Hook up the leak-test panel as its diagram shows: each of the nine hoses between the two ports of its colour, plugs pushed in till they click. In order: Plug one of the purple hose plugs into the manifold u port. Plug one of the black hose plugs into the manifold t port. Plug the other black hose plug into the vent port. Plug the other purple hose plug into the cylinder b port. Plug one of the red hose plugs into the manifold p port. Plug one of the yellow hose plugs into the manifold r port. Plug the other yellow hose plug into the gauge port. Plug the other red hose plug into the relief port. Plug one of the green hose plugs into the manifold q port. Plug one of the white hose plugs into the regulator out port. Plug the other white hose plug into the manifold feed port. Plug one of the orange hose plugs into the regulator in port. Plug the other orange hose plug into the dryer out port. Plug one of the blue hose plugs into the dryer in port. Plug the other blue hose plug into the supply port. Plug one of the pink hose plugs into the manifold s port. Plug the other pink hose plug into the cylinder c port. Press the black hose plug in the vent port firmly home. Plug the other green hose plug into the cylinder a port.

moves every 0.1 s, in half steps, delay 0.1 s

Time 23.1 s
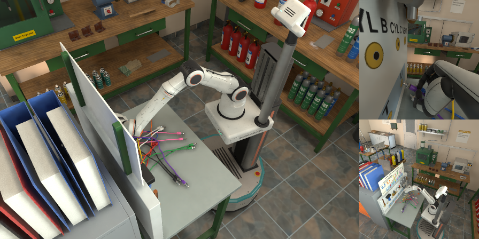C550 R397843513446584498468481593000t524555656i527575657m509564589r485562579l469559572e519731517

R497488496t503515492i503488493
Rt502516491i502486492
Rt502518490i501485491
hold
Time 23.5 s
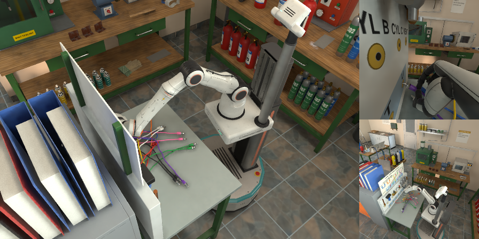C550 R396843513445583498467481593000t526555656i530575657m510564589r485562579l469559572e519731517

hold
hold
hold
hold
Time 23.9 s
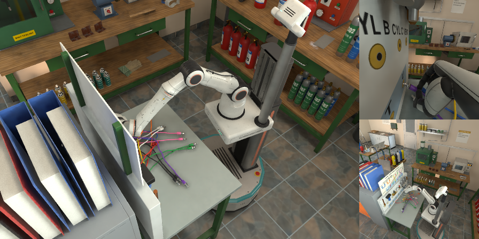C550 R396843512444583497467481592000t524555656i526575657m510564589r485562579l469559572e519731517

hold
hold
hold
hold
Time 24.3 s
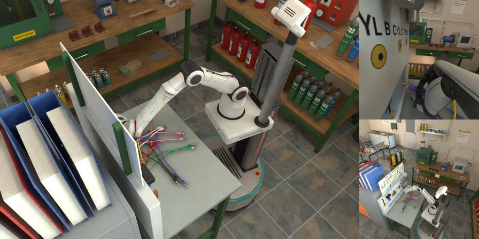C550 R396843512444583498467480592000t524555656i526575657m510564589r485562579l469559572e519731517

hold
R498492502499500494500
R497492506499496494500
R495494507499490494500
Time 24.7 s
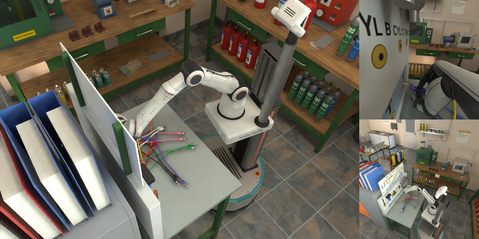C550 R396843512445583497466480592000t523555656i526575657m510564589r485562579l469559572e519731517

R495494509499486496500
R495496507498486498500
R497498506498488498500
hold
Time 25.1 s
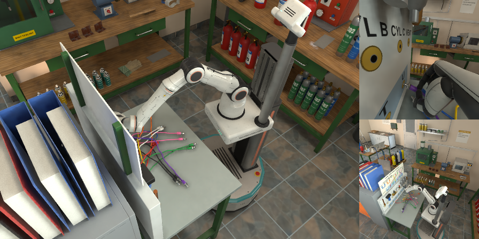C550 R395843513447584492457481588000t523555656i526575657m510564589r485562579l469559572e519729520

hold
hold
Rt502514493i502489494m500500499
Rt502509495i502493496
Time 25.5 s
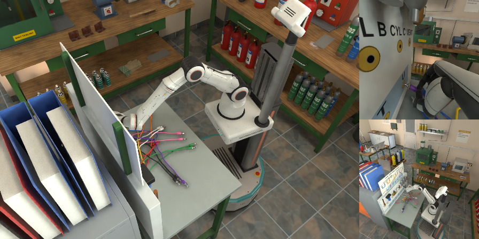C550 R395843514448585490454482587000t524555656i526575657m510564589r485562579l469559572e520728521

hold
hold
R502492500494496501500t502513493i501489494m500500501
R502488500490492503500t502516491i502487492
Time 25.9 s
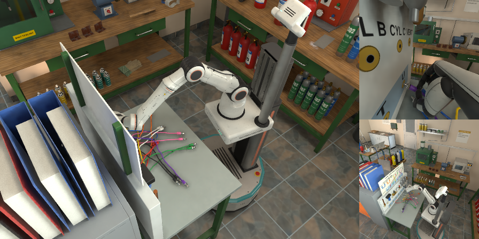C550 R395843514448585490454482587000t524555656i527575657m510564588r485562579l469559572e520728521

R502486500488492502500t503518490i503485491
R502488500486492502500
R501484496487492504500t501516491i500486491m500500501r500499501
R502486498487492504500t503517491i503485491m500499502r500499502l501499502
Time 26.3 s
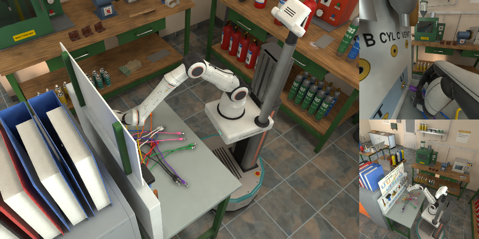C550 R395841513447583480450489586000t523556656i526575657m510564589r485562579l469559572e522724525

R500484498488490502500t503517490
R497482494486490502500t502518490i501484490m500499502
R497484492485492504500i501483490r500500501
R497486494487492504500t502519489i501483489
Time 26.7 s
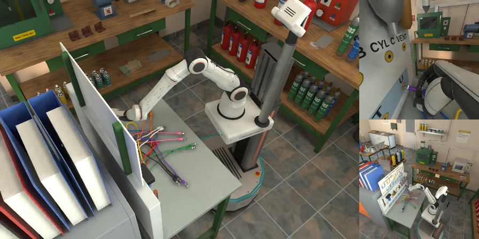C550 R396839513448579469445496583000t525556656i529575657m510563591r485561581l469558574e524721529

R497490496494494501500i501482489
Rt503520488i503481488r500500499
Rm500501499
Rt504521487i504480487
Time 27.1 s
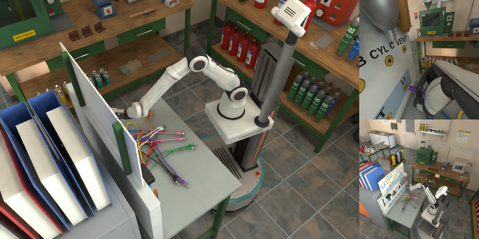C550 R396837512448577463442500581000t524556656i527575658m510563592r486560582l469558574e524720530

Rl500501499
Rt504522487m500500499r500501499
Rt504523486i504479486
Ri505478486m500500499r500501499
Rr500500499
R500496498498500502500t504523486m500500499l501500499
R500494498497500504500r500500499
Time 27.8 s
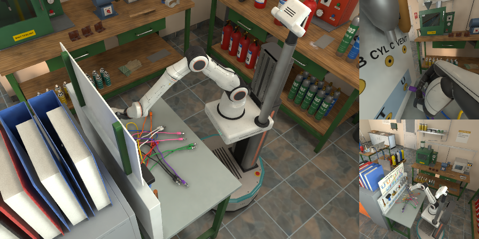C550 R396837512448577463442500581000t523556656i526575658m510564590r486561580l469559573e524720530

R498494498497500506500
R497494496
R495496495498500502500
R491496493
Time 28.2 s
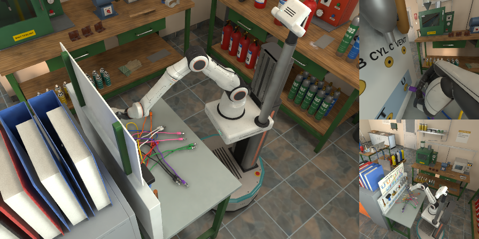C550 R396837511446575462442500581000t523556656i526575658m510564589r486561580l469559572e525720530

R489496491
R489494489
R487494488
R486496486
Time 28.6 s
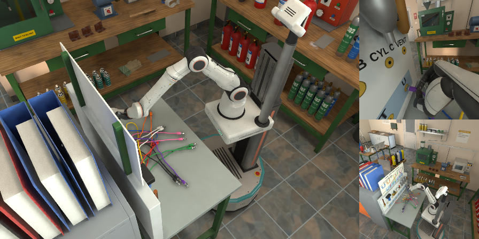C550 R395837511446575461442501581000t523556656i526575657m510563589r486561580l469559572e524720530

R488498486
R488496486500498502500
hold
hold
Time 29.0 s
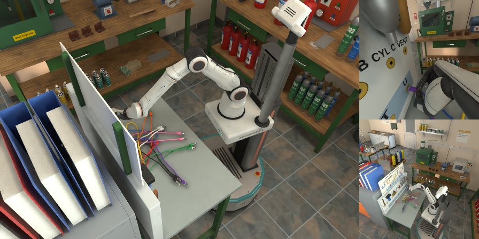C550 R394837510446575461442501581000t523556656i526575657m510563589r486561580l469559572e524721530

R493496491
R499496496
R502496498
R504496501
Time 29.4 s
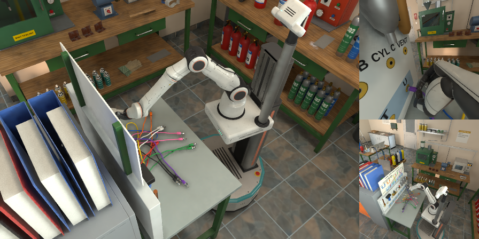C550 R394837510446574461442500581000t523556656i526575658m510563589r486561580l469559572e524721530

R504498501
R504498501
hold
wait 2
Rt504520487i504481487m500500501r500500501l500500501
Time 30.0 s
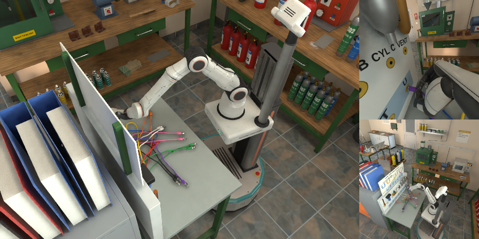C550 R394836511446574461441500581000t523556656i526575658m510563589r486561580l469559572e524720530

Rt503508493i502494493m500497505r500498506l501498505
Rt501493498i499509498m499500508r500496512l501497510
Rt501487499i498514499m499500509r500498507l501498506
Rt500486501i497515501m499500507l500499503
R502498502t500492501i499508501m500500504r500500503l500500502
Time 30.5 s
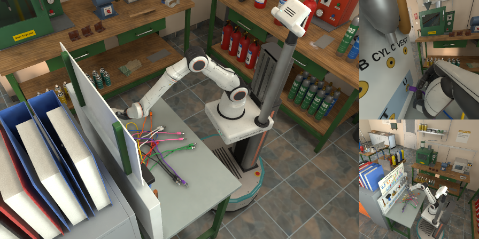C550 R395836510446574461441500581000t525551654i526583655m509563597r486557590l470556581e524720530

Rt500498500i500502500m500500503r500500503
Ri500499500m500500503r500500503l500500502
R509490507m500500503r500499502l501500502
R520472515m500500503r500499502
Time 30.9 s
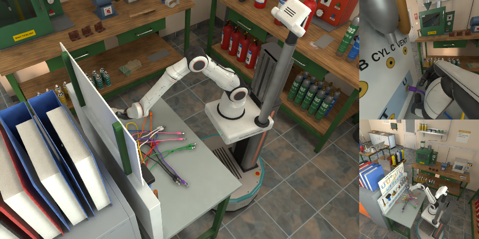C550 R395836511446574461441500581012t524543654i525591656m509562602r486558592l469556582e524720530

R535458525l501499502
R550456535
R563460541
R575464544
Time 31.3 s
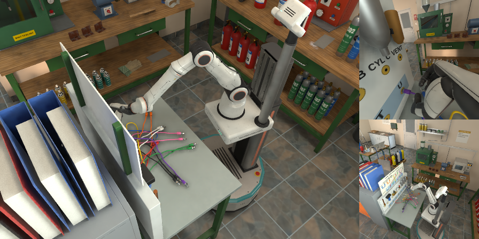C550 R402829516446574461442500581012t524543654i525590657m509562605r486557594l470555585e532713534

R583472527500496498500
R588480491502494498500
R586488461502492498500
R578494442503490496500
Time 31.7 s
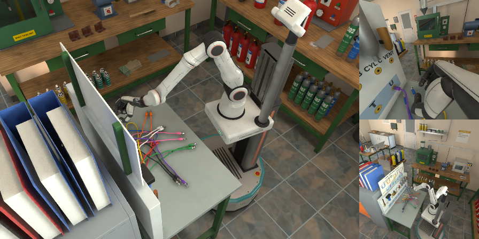C550 R419822520447574460440500580012t524543654i525590657m509562605r486557594l470555585e547704538

R575498433503488496500
R576498431503488496500
R578498429503488496500
R574496431503486496500
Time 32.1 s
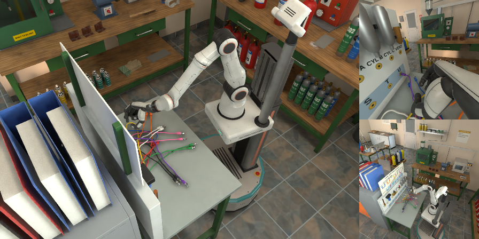C550 R437822507451576458434499575012t524543654i525590657m509562605r486557594l470555585e558700536

R576498431501486496500
R575498433501488496500
R575496433503486496500
R574496431501486496500
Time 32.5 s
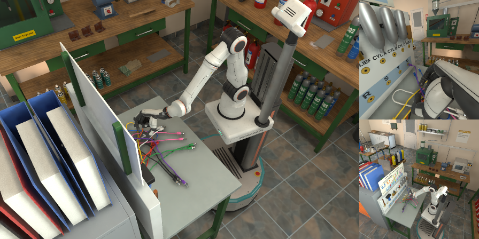C550 R453821492455578456429498570012t524543654i525590657m509562605r486557594l470555585e567697536

R574498431501486496500
R573498433503486494500
R574496431501488494500
R574496431501488496500
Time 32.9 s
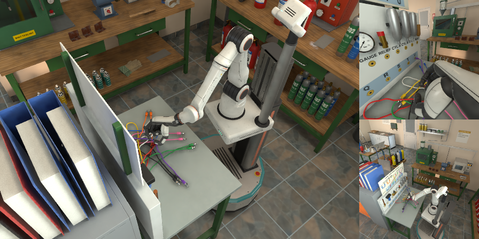C550 R470821477461580454423498563012t524543654i525590657m509562605r486557594l470555585e574696536

R576498431503486496500
R576498431503486496500
R576498431501486494500
R576498431501486494500
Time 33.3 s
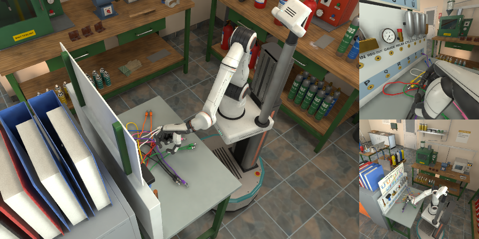C550 R487820462465581453418498557012t524543654i525590657m509562605r486557594l470555585e577696536

R573496433501488496500
R569496436501490496500
R557498447501492496500
R544498459
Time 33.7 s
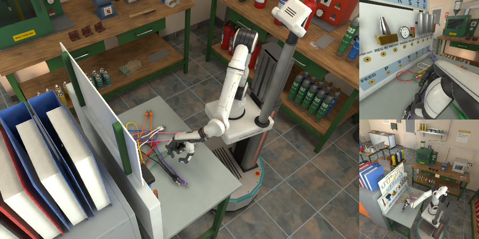C550 R503819448470583452414499551012t524543654i525590657m509562605r486557594l470555585e579696533

R532498472498496498500
R523498481
R514500488
R506500497
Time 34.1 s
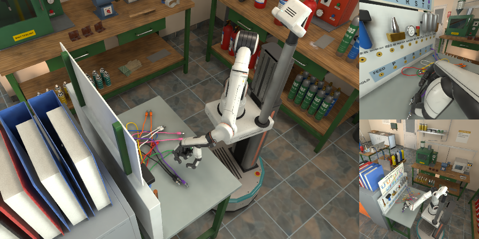C550 R511819441472583452413499549012t524543654i525590657m509562605r486557594l470555585e580696530

hold
R500498502
hold
hold
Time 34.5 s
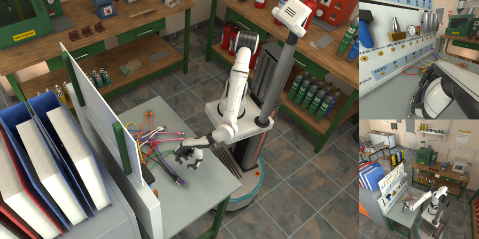C550 R512819440472583451413500549012t524543654i525590657m509562605r486557594l470555585e580696530

hold
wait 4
R494506503503494506500
R487510504505486511500
R480510497504480517500
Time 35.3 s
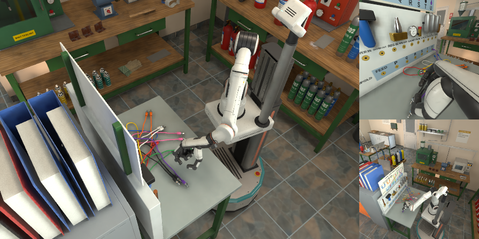C550 R511820440472583452411496546012t524543654i525590657m509562605r486557594l470555585e580697529

R475506489501478520500
R469508478501476520500
R460508467500476518500
R453506458496478516500
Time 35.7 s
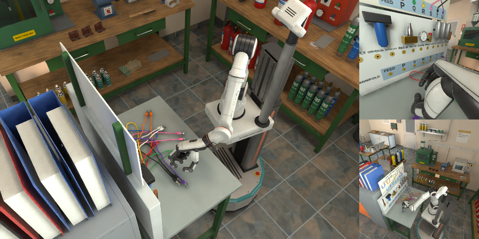C550 R504822436470580449406483529012t524543654i525590657m509562605r486557594l470555585e577698525

R446504451494478515500
R442506448494478513500
R442506450494480511500
R445504455492480511500
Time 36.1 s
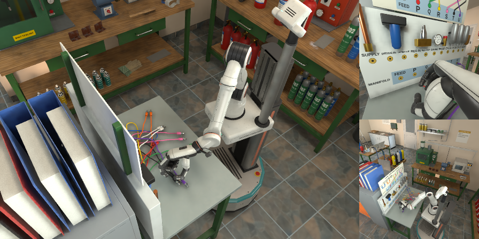C550 R493824424471576442404474513012t524543654i525590657m509562605r486557594l470555585e570702516

R451504459492478511500
R459504471495476509500
R470504484495476505500
R484504500497476504500
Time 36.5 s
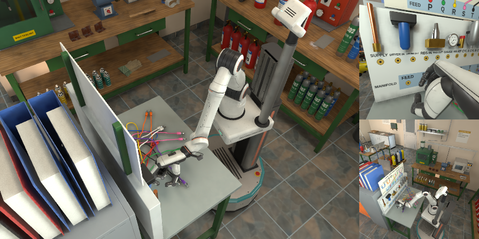C550 R483826415478573435405468497012t524543654i525590657m509562605r486557594l470555585e560706510

R496504514500476502500
R511506528500476498500
R525506542503476496500
R537506553505476495500
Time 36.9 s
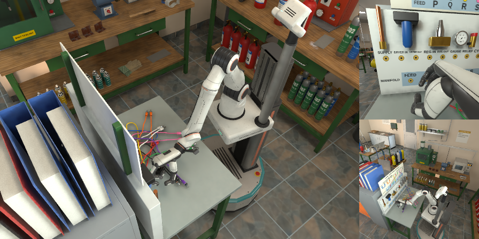C550 R484828418490573433407468480012t524543654i525590657m509562605r486557594l470555585e555707512

R545506560507476495500
R548508565507476493500
R550508565507476491500
R548508563509476491500
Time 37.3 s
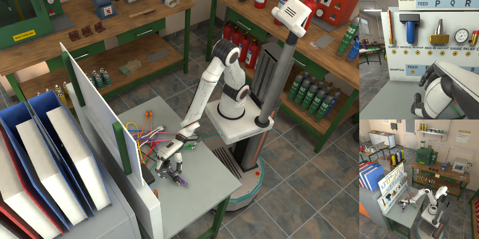C550 R494830432504577436411474462012t524543654i525590657m509562605r486557594l470555585e556703521

R541508554511476493500
R531510540511476493500
R522516529511476493500
R513532512507482495500
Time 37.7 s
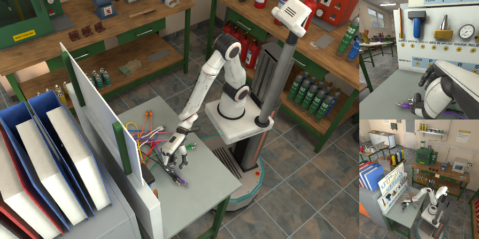C550 R503833442518581444418481446012t524543654i525590657m509562605r486557594l470555585e558701528

R508548499504488497500
R507550493
R507542493
R506524497
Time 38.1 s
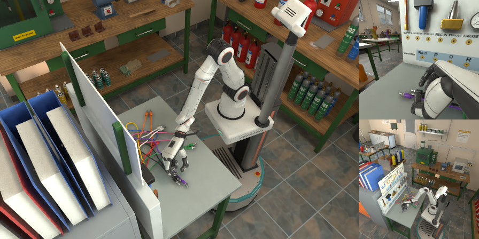C550 R505843442524582448422485439012t524543654i525590657m509562605r486557594l470555585e551705524

R502506500
hold
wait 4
R502496500
hold
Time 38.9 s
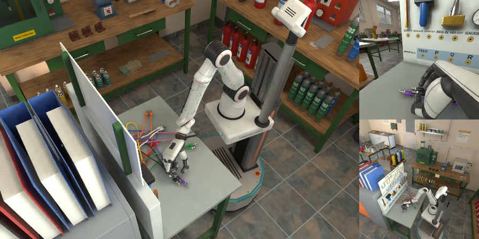C550 R506845442524582448422484439012t524543654i525590657m509562605r486557594l470555585e548706522

hold
hold
R511500489503502494500
R523502475507502491500
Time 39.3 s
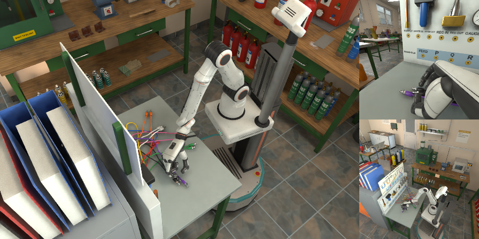C550 R506845441524582448422485440012t524543654i525590657m509562605r486557594l470555585e548706522

R528504467510502487500
R528504467512504487500
R526506471509502489500
R521510475505500493500
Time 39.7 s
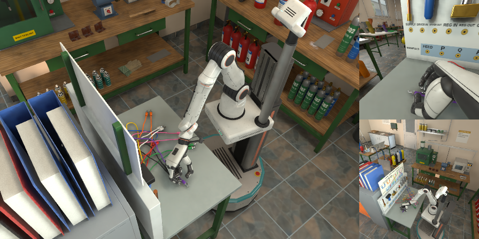C550 R513847434531583454420497441012t524543654i525590657m509562605r486557594l470555585e552705519

R512516485
R506520499
R503520504
R505518507500502500500
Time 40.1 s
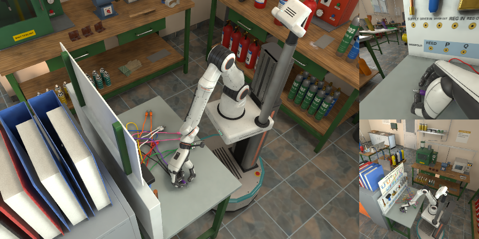C550 R515850432533583455420500440012t524543654i525590657m509562605r486557594l470555585e551707515

R516516514
R526516519
R527512522r500501500
R526512519
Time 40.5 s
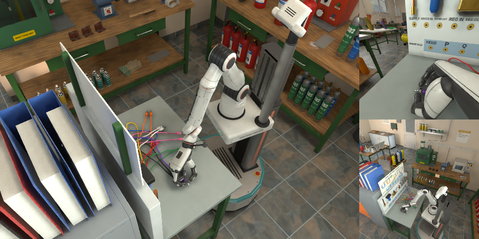C550 R518851434530584456419498441012t524543654i525590657m509562605r486557594l470555585e552707515

R510510519
R495512522
R485512524
R482512528
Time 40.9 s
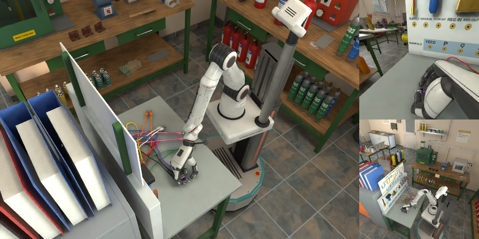C550 R518851437531584456420498441012t524543654i525590657m509562605r485557593l470555585e553706517

R484510528
R486510526
R491510519
hold
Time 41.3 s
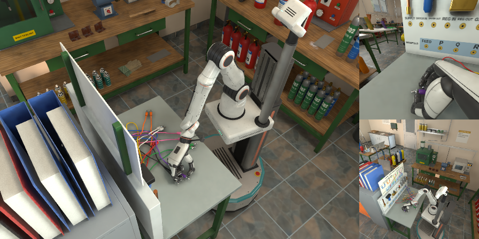C550 R514852442531584456419499441011t524543654i525590656m509562605r486557594l470555585e551706519

hold
hold
hold
hold
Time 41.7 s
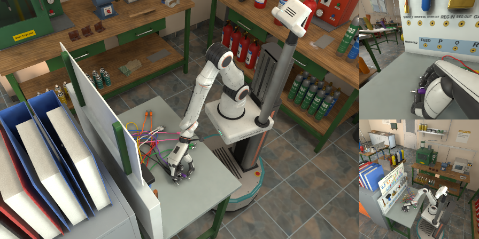C550 R514852442532583455419500441011t524543654i525590657m509562605r486557594l470555585e549707519

R506502501r500500501
R512504498
R517504496
R516504498
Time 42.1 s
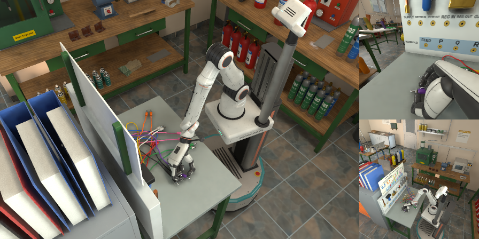C550 R515853442532583455419500441011t524543654i525590657m509562605r486557594l470555585e550707519

R512504500
hold
hold
hold
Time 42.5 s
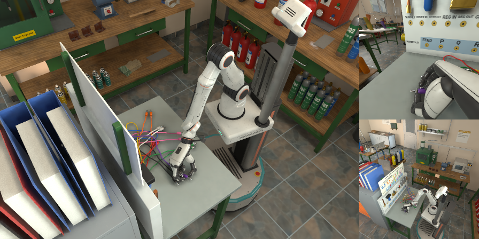C550 R517853442532584455419499441011t524543654i525590657m509562605r486557594l470555585e550706518

hold
Rt500505500
hold
hold
Rt500502500
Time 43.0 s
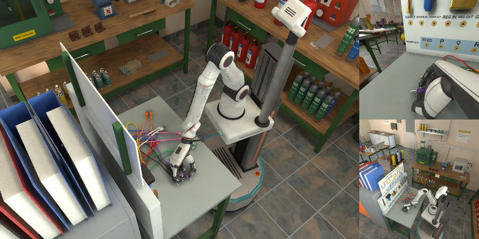C550 R517853442532583455419499441007t525547654i525590657m509562605r486557594l470555585e550706518

Rt500502500
hold
Rt500499499i500497499r500500499l500500499
Rt500502498i501495498m500500497r500500496l500501497
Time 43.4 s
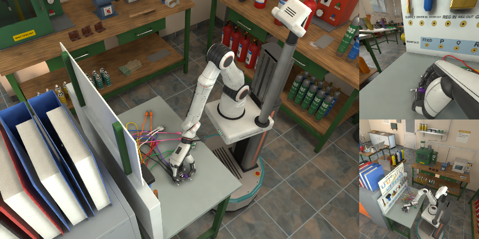C550 R517853442532583455419499441006t525549655i525590657m509562605r486557594l470555585e550706518

Rt500505497i501492497m500500495l501500496
Rr500500496l501501496
Rt501505498i501494498m500500495r500500496l501501496
Rt501505498m500500496r500500496l501501496
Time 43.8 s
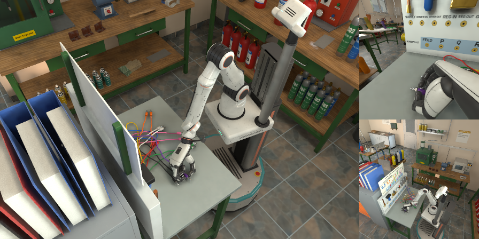C550 R517853441532583455419500441003t525550653i525586655m509562600r486557590l470556581e550706518

Ri501495498m500500496r500501496l501501497
Rt500506498i501495498m500500496r500501496l500501497
Ri501494498m500500496r500501496l500501497
Rm500500496r500501496l500501497
